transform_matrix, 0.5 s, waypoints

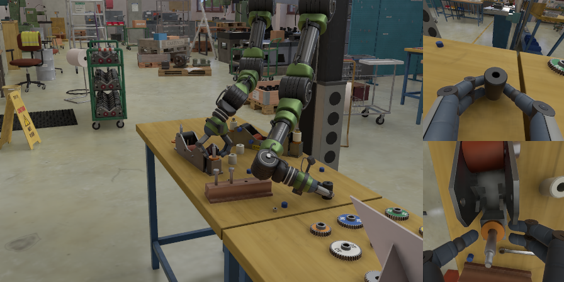R 526 274 64, 8 2 -100, -99 -9 -8, 45, tips 0 -31 129, 12 30 130, -12 30 130. L 271 614 25, -87 -11 -48, -13 99 0, 25, tips 0 22 144, 12 -20 146, -12 -20 146. Base. Camera 1073 1641 595, -35 -89 -30, -93 37 0
right matrix: 0.088 -0.993 0.080 0.526 -0.996 -0.087 0.023 0.274 -0.016 -0.082 -0.997 0.064; gripper: 0.045; thumb: 0.000 -0.031 0.129; index: 0.012 0.030 0.130; middle: -0.012 0.030 0.130
left matrix: -0.472 -0.132 -0.872 0.271 -0.065 0.991 -0.114 0.614 0.879 0.003 -0.476 0.025; gripper: 0.025; thumb: 0.000 0.022 0.144; index: 0.012 -0.020 0.146; middle: -0.012 -0.020 0.146
base: 0.000 0.000 0.000

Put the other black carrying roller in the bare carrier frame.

right matrix: 0.088 -0.993 0.080 0.526 -0.996 -0.087 0.023 0.274 -0.016 -0.082 -0.997 0.130; thumb: 0.000 -0.032 0.129
left matrix: -0.472 -0.132 -0.872 0.271 -0.065 0.991 -0.114 0.614 0.879 0.003 -0.476 0.030; gripper: 0.010; thumb: 0.000 0.004 0.137; index: 0.012 -0.003 0.140; middle: -0.012 -0.005 0.141
